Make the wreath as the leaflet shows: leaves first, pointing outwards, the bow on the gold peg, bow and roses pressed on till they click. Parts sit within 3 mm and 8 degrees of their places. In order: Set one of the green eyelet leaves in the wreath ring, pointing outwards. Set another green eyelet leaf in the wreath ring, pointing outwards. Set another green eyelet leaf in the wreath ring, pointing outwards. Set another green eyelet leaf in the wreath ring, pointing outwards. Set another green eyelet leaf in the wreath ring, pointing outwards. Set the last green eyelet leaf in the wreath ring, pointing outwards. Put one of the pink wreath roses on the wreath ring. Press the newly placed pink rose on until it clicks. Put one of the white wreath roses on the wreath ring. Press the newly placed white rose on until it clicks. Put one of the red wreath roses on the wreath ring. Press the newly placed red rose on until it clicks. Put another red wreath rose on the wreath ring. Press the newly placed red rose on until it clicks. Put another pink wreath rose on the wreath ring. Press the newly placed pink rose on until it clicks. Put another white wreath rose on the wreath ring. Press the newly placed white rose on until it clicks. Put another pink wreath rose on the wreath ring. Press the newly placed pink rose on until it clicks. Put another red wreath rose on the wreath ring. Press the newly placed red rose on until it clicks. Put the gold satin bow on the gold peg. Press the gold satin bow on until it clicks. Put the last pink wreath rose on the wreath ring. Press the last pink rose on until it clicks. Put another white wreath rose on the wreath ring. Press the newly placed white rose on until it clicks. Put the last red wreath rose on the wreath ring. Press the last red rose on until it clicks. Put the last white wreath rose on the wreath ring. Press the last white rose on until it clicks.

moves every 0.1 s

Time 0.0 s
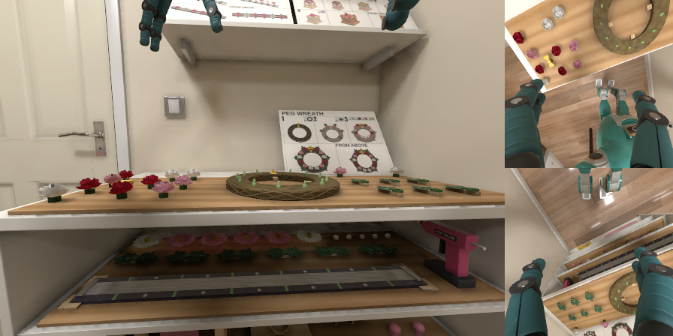C506 R542475283500600501406500535126t500425646i512574647m488574647e607431248 L466449343500600500594500465126t500575645i512426647m488426647e411420301 E521506

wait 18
Rt500501500i500499500m500499500 Lt500499500i500501500m500501500
R500499500t500509500i500491500m500491500 L500499500t500491500i500509500m500509500
Rt500512500i500488500m500488500 Lt500488500i500512500m500512500
R500499500t500511500i500489500m500489500 L500499500t500489500i500511500m500511500
Rt500508499i500490499m500490499 Lt500492500i500511500m500511500
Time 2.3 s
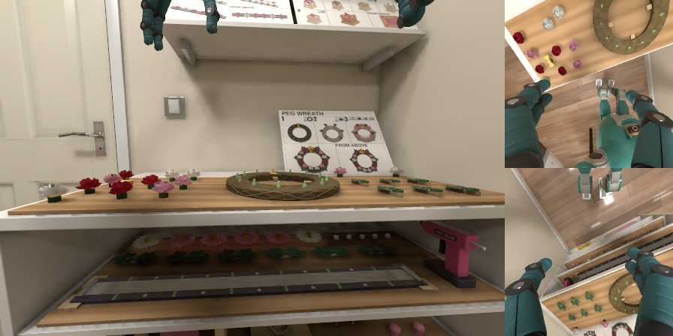C506 R542474283500600501406500535109t500436646i512562647m488562647e607431248 L466449343500600500594500465109t500564646i512438647m488438647e411420301 E521506

Rt500506500i500489500m500489500 Lt500493500i500511500m500511500
Rt500506500i500489500m500489500 Lt500494500i500511500m500511500
Rt500506500i500488500m500488500 Lt500494500i500511500m500511500
Rt500507500i500489496m500489496 Lt500494499i500511496m500511496
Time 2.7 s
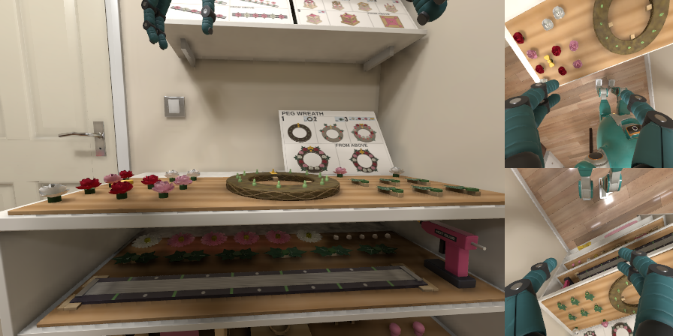C506 R542474283500600501406500535088t500444646i512549647m488549647e607430248 L466449343500600500594500465089t500556646i512450647m488450647e411420301 E521506

Rt500508500i500489492m500489492 Lt500493499i500511492m500511492 B502500503
Rt500508500i500487485m500487485 Lt500492499i500513486m500513486 B508500513
Rt500509497i500488487m500488487 Lt500491497i500512487m500512487 B516501529
Rt500509493i500489492m500489492 Lt500491494i500511492m500511492 B525502545
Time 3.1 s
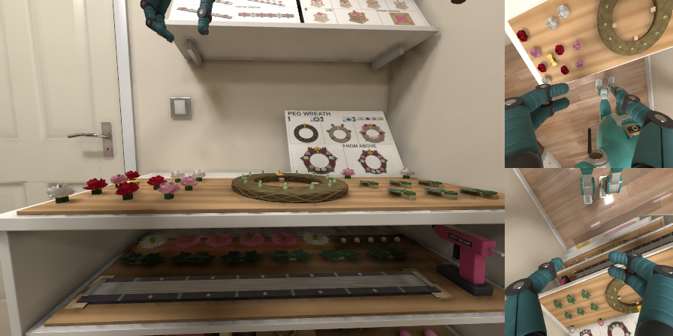C506 R542474283500600501406500535062t500453645i512532634m488532634e607431249 L466449343500600501594500465063t500547645i512467634m488467634e411420302 E521506

Rt500509490i500490497m500490497 Lt500491491i500508497m500508497 B532503556
Rt500512486i500494499m500494499 Lt500487487i500503499m500503499 B537504564
Rt500511490i500495500m500495500 Lt500489490i500503499m500503499 B539504568
Rt500509494i500495500m500495500 Lt500491494 B539504568
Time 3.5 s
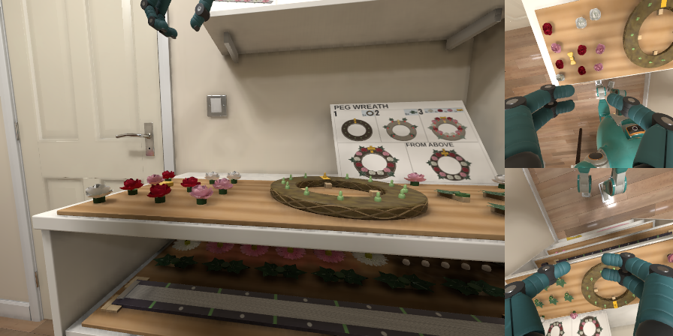C506 R542474283500600501406500535039t500468631i512524631m488524631e607430248 L466449343500600500594500465041t500532632i512474631m488474631e411420301 E521506

Rt500506498 Lt500494498 B536504564
Rt500505500 Lt500505504i500502499m500502499 B531504556
Rt500506500 Lt500497501i500507498m500507498 B524503544
Ri500499499m500499499 Lt500497499i500501500m500501500 B516501529
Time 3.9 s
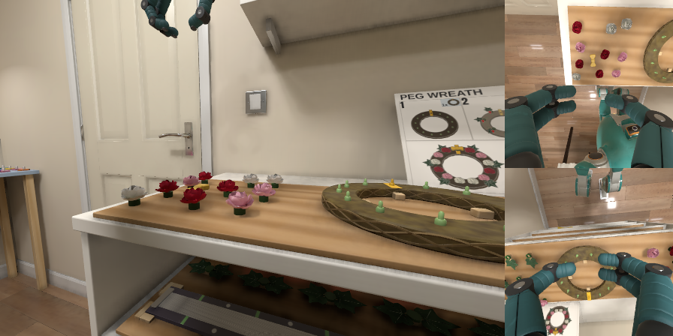C507 R542474283500600500406500535028t500475630i512520631m488520631e607430248 L466449343500600500594500465037t500530632i512477630m488477630e411420301 E521506

Rt500501500i500499500m500499500 Li500499501m500499501 B507500514
Rt500501499i500498499m500498499
Rt500505497i500495498m500495498
Rt500501500i500499500m500499500
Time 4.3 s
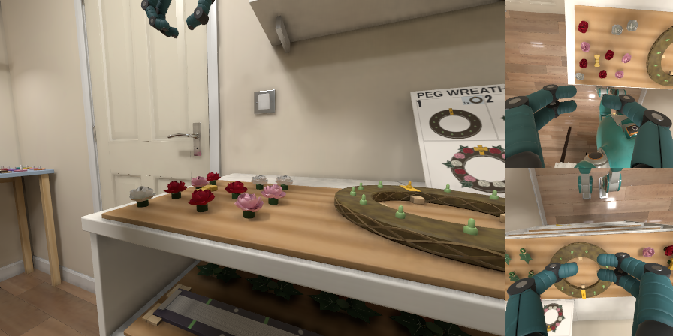C506 R542474283500600501406500535022t500478628i512518630m488518630e607431248 L466449343500600500594500465032t500525630i512476631m488476631e411420302 E521506

Rt500501501i500502501m500502501
hold
Ri500502501m500502501
hold
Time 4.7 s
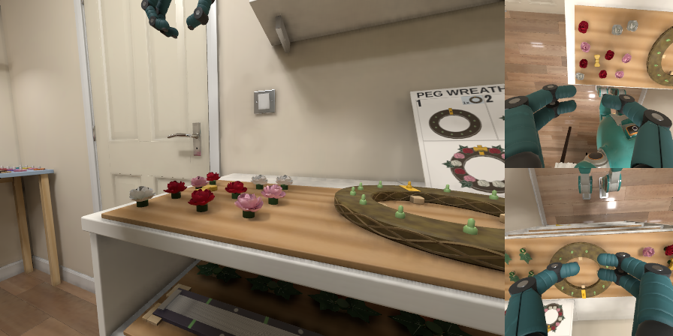C506 R542474283500600501406500535023t500479629i512519631m488519631e607430248 L466449343500600500594500465032t500525630i512476631m488476631e411420301 E521506

hold
hold
E494499
E473494
E443488
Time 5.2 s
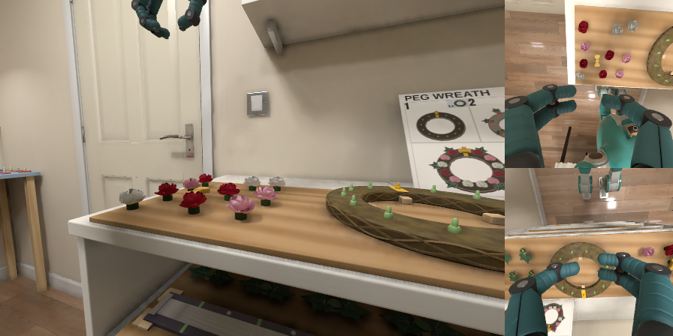C506 R539475286500600501404500529023t500479629i512519631m488519631e606431255 L459449341500600500596500471032t500525630i512476631m488476631e407421296 E517506

E415482
E402480
E410481
E438487
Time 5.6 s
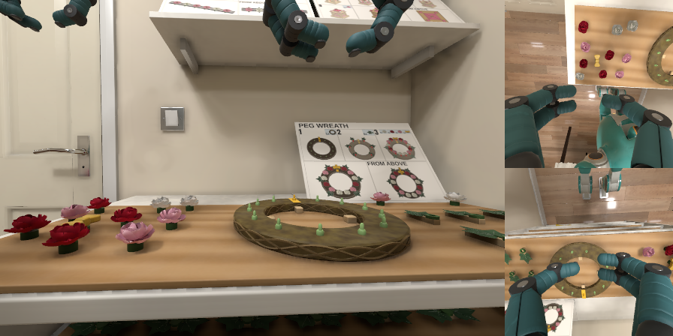C501 R514476297500600501400500491023t500479629i512519631m488519631e588433294 L419451318500600500600500509032t500525630i512476631m488476631e388422257 E495501

hold
hold
hold
hold
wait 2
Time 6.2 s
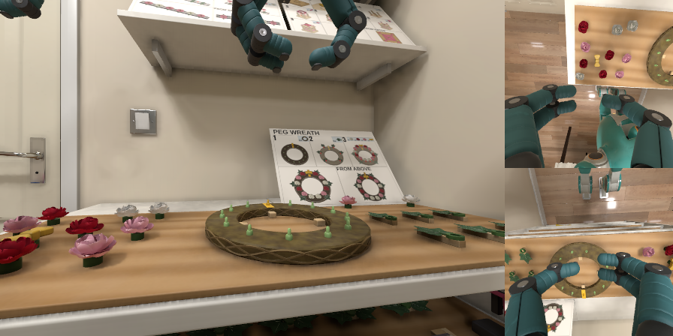C500 R509477299500600501401500484023t500479629i512519631m488519631e583433301 L413451312500600500599500516032t500525630i512476631m488476631e386423249 E491500

R507504505500499500500
R515510512500498500500
R528518522500496500500
R539524531500495500500
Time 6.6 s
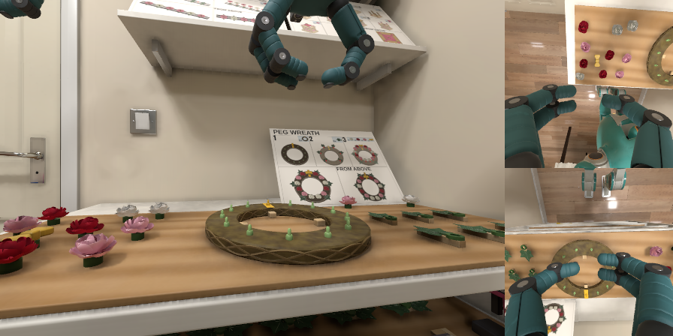C500 R516481304500600501402500480023t500479629i512519631m488519631e589437300 L413451312500600500599500516032t500525630i512476631m488476631e386423249 E491500

R545528535500494500500e539523488
R547529537500494500500e538521484
R547529537500494500500e534520483
R547529537500493500500e529517483
